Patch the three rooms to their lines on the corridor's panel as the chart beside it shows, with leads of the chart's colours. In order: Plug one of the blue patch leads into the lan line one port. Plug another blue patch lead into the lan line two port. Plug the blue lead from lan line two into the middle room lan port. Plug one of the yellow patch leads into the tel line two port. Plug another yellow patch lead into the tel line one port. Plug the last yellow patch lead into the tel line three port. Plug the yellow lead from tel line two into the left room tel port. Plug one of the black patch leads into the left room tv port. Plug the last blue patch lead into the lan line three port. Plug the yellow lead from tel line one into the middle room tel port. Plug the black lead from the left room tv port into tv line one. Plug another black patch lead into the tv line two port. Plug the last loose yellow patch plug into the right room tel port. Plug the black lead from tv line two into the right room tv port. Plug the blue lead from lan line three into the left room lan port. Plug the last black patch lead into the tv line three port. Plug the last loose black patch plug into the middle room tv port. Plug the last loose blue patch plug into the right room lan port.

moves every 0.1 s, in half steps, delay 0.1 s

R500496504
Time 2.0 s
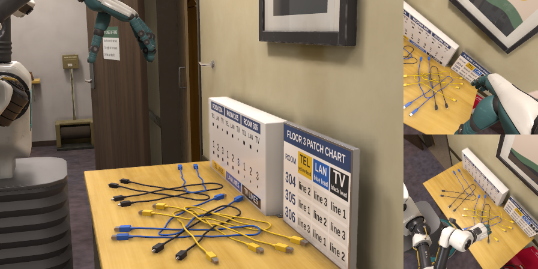C512 R460519540500600500596500526096t515488623i521606624m504606625r487607622l472604602e382519500

Rm500498500
Ri498500500m500481499r500489501l500498501
Ri496500500m500456485r500458494l502476507
Ri495500500m502445462r502437467l506446496
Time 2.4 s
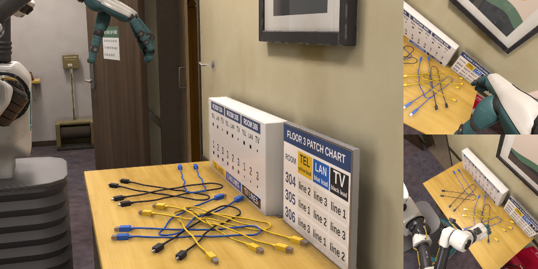C512 R460519540500600501596500526096t515488623i520606624m504593625r487599622l472602603e382520500

Rm502460456r503450448l507439468
Ri498500500l505462455
R502494503l501489465
Rm500499494l500500486
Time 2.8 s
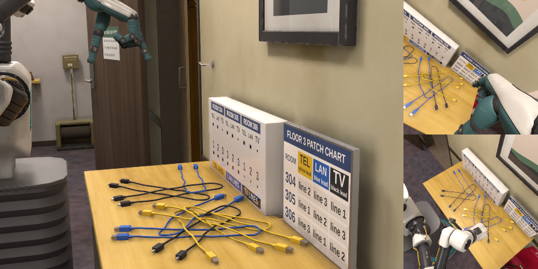C512 R460519540500600501596500526071t515488623i516605624m506544580r490540572l479537570e382520500

Rm500500495r500501495l501500495
R500490504l501501497e506504499
R499480503l500501497e503492498
R498466504l500501499e499474498
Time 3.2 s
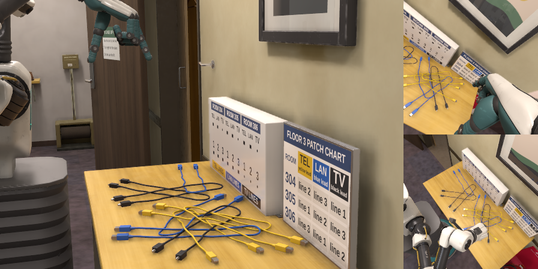C512 R460519540500600501596500526072t515488623i515605624m506544574r490540567l479538561e382519500

R498452504e493454500
R500442504e482432504
R500436504e476418510
R501440506e484430508
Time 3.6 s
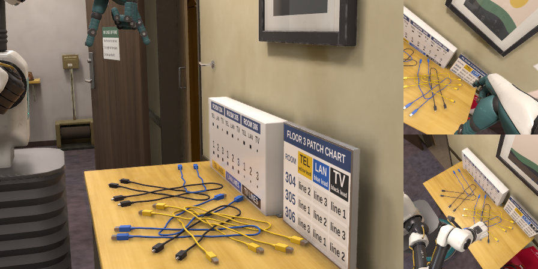C512 R459509539500600501597500526072t515488623i515606624m506544574r490540566l479539560e378508501

R503448505e499452498
R505450504e502456496
R505452504e504458495
R503452505e506462494
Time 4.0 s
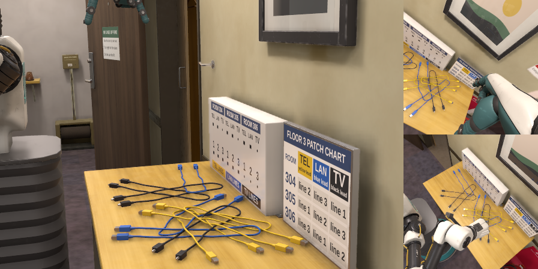C512 R459499540500600501596500526072t515488623i515606624m506544574r490540566l479539560e374493502

R503454505e507464493
R503452505e504460495
R503452505e503458498
R503454505e507464493
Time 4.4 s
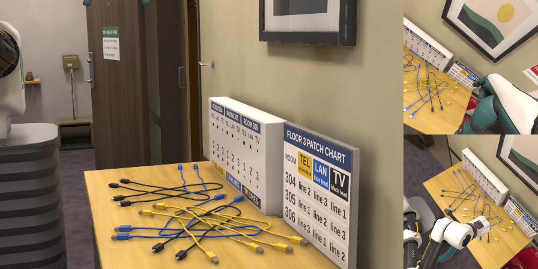C512 R459490540500600501597500526072t515488623i515606624m506544574r490540566l479539560e373482503

R503456505e513474490
R505466504e528496480
R505478504e526506481
Re517510489
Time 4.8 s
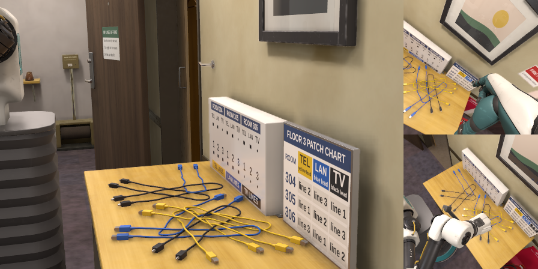C512 R459482540500600501597500526072t515488623i515606624m506544574r490540566l479539560e374475501

hold
R500496504
hold
hold
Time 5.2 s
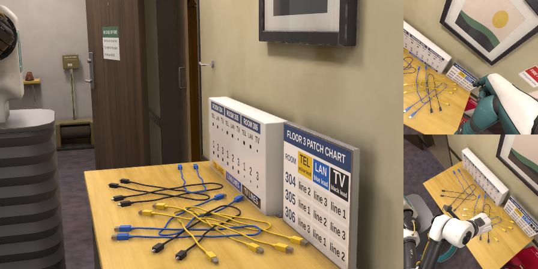C512 R460482540500600501596500526072t515488623i515606624m506544574r490540566l479539560e376476501

hold
R505496504
R511500507
R522506512502498499500
R531512516502498496500
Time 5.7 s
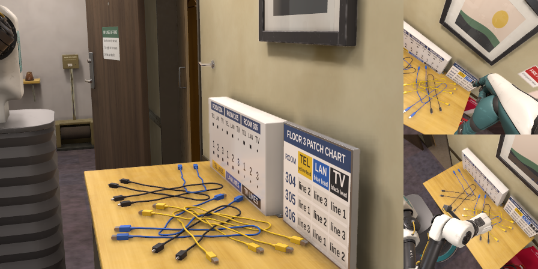C512 R460482540500600501596500526072t515488623i515606624m506544574r490540566l479539560e376475501

R543520520504498495500
R554528526506498494500
R561536530509496495500
R568544538510496494500
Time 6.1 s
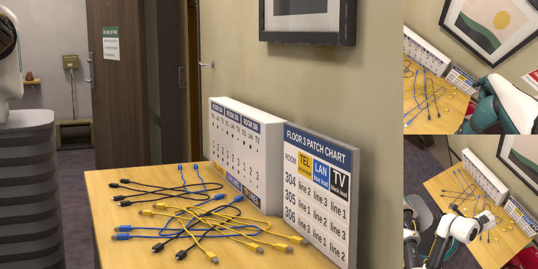C512 R468487543503600504596496528072t515488623i515606624m506544574r490540566l479539560e382478500

R571550543514496492500
R572558552514496489500e575584491
R570562556517494489500e571590496
R568568561519494488500e563588503
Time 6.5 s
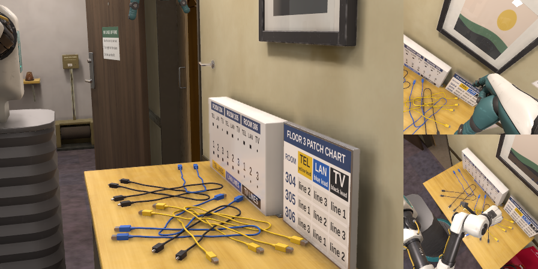C512 R482498551508599513595489530072t515488623i515606624m506544574r490540566l479539560e394489498

R562572563520496490500e554594507
R554576565520498490500e548602510
R546576563523500491500e541604517
R536582562522502494500e529612520
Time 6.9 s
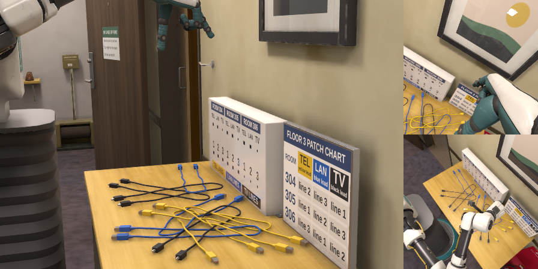C512 R494514563514596526593478531072t515488623i515606624m506544574r490540566l479539560e406507500

R525582555520506495500e517606527
R518582548520510497500
R509584541517514501500
R504588533517518504500
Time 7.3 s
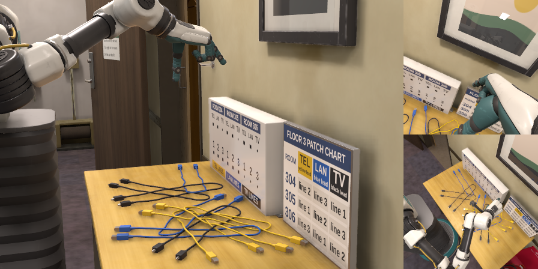C512 R500531574518590540593471523072t515488623i515606624m506544574r490540566l479539560e410530505

R498588523514522508500
R491592515515526512500
R485592509514528515500
R479592504512530516500
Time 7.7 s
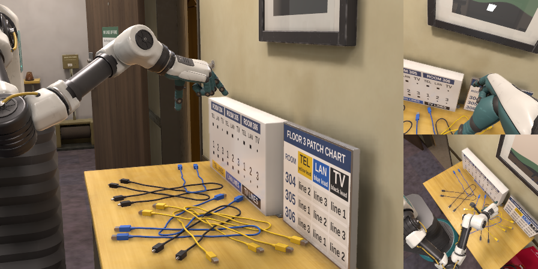C512 R500550579520586547597475506072t515488623i515606624m506544574r490540566l479539560e407551514

R476588499511530517500
R473584498511528517500
R472574496508526516500
R471566495507524515500
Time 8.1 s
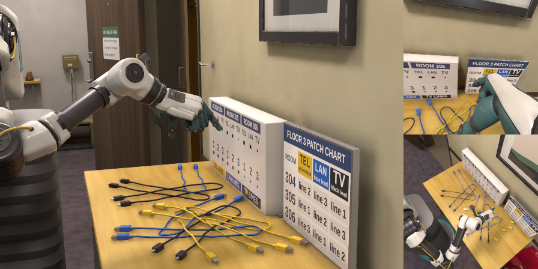C512 R495570579520584551598488482072t515488623i515606624m506544574r490540566l479539560e395569525

R474554495506522513500
R476546496505520511500
R482534497503516508500
R486524500501510506500
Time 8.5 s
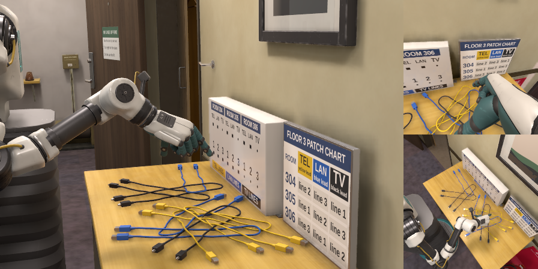C512 R490581577520583551595497468072t515488623i515606624m506544574r490540566l479539560e389574529

R491514501500506504500
hold
hold
hold
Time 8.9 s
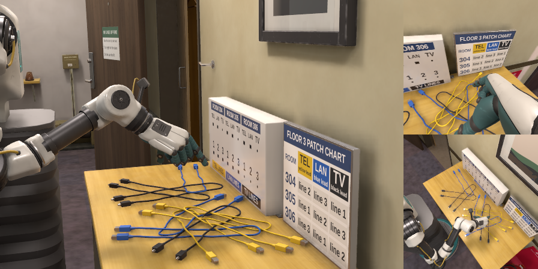C512 R488585577520584551593500463072t515488623i515606624m506544574r490540566l479539560e386576532

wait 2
R500496504
R499494506
hold
R500496504
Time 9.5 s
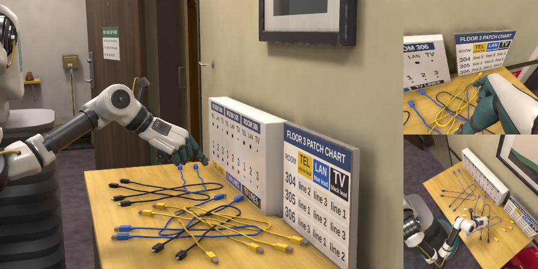C512 R488584577520584551593500463072t515488623i515606624m506544574r490540566l479539560e386576532

hold
hold
hold
B498505508
B493514523
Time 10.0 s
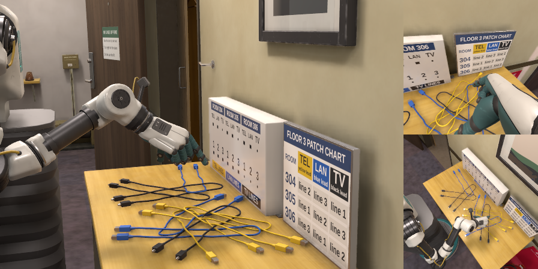C512 R488584577520584551593500463072t515488623i515606624m506544574r490540566l479539560e387576532

B487524541
B483531553
B481534559
B482533556
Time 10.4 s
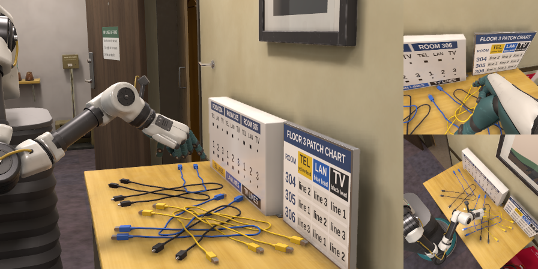C512 R485584599514584553597500474072t515488623i515606624m506544574r490540566l479539560e389577544

B485528547
B490519533
B496508517
B498506513
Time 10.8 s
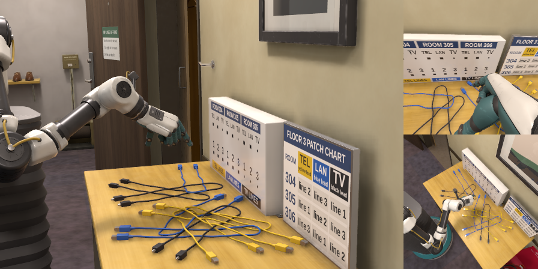C512 R476584628507584554599500488072t515488623i515606624m506544574r490540566l479539560e390576557

B497515524
B494526541
B492534553
B491539560
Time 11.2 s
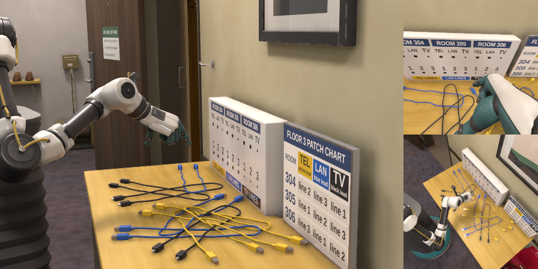C512 R472585645501584555600500498072t515488623i515606624m506544574r490540566l479539560e391577573

B492537558
B493531548
B495520531
B498507513
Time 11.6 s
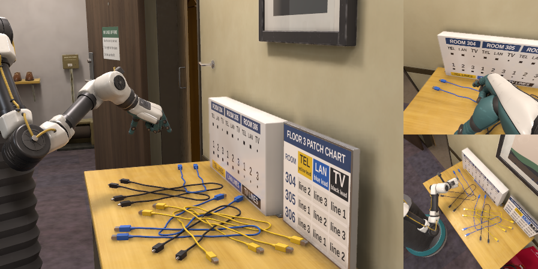C512 R457584677494584554599500512072t515488623i515606624m506544574r490540566l479539560e391576587

hold
hold
hold
hold
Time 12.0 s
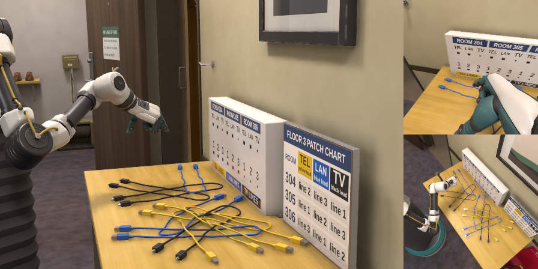C512 R457585678492584554599500515072t515488623i515606624m506544574r490540566l479539560e391576588

hold
hold
hold
hold
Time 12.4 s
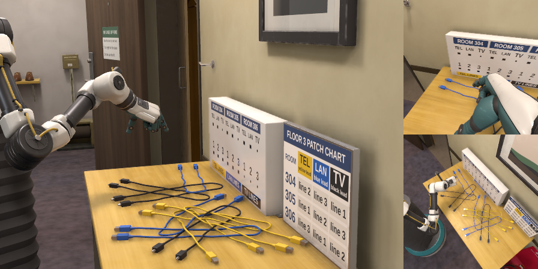C512 R456584679492584554599500515072t515488623i515606624m506544574r490540566l479539560e391576589

hold
hold
R505502516t500505501i500495501
R516508530500502500500t500512501i500489501
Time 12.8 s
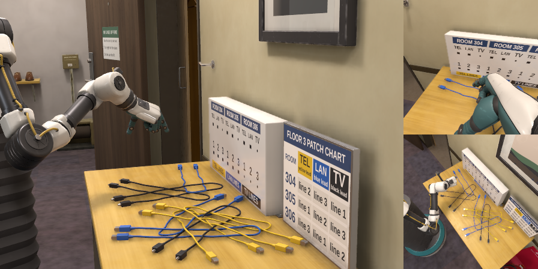C512 R456584679492584554599500515071t515488623i515605624m506544574r490540566l479539560e390577591

R528516546t500513501i500486501
R536522558500504500500t500513500i500486500
R546528570499504498500t500512500i500487500
R547532577499504498500t500513500i500487500
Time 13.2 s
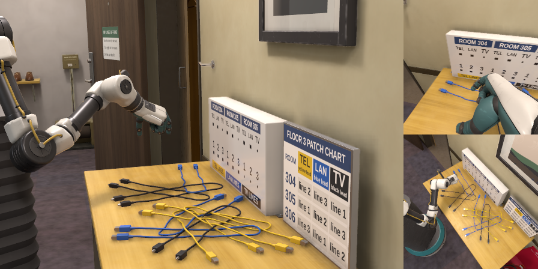C512 R463588688493584555599500513047t515504624i515588625m506544574r490540566l479539560e388584612

R548534578500504500500t500513500i500487500
R549536580500506500500t500511500i500488500
R550540577499506498500t500509500i500494500
R549542576499506498500t500508500i500496500
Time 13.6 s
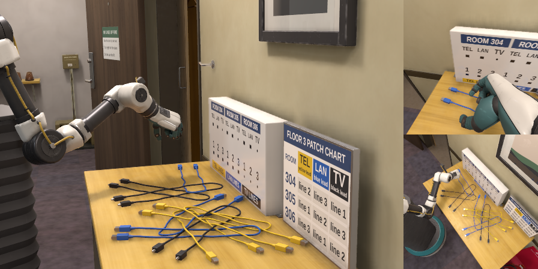C512 R472595702494584554599501511026t515517624i516574625m506543574r490540566l479539560e389584629

R546546570t500502499i500496499l500500499
R542548564501506497500t501517495i502479494m500500498r500500498l500500498
R535550553t500506499i500494499m501500500r500500499l500500499
R525546541t502521494i502483494m500500498r500500498l500500498
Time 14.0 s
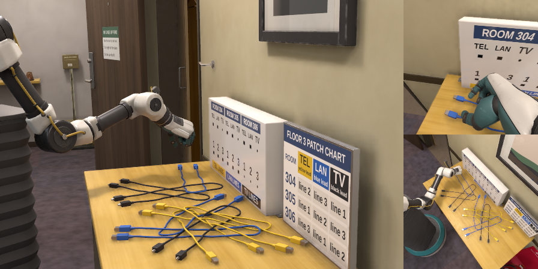C512 R481605718495584554600500508012t515526623i516564624m506543573r490540566l479539559e393580645

R515538524500502500500t500499501i499503502m500500501r500500501l500500501
R509530511t499491503i498510503
R502518503m500500502
hold
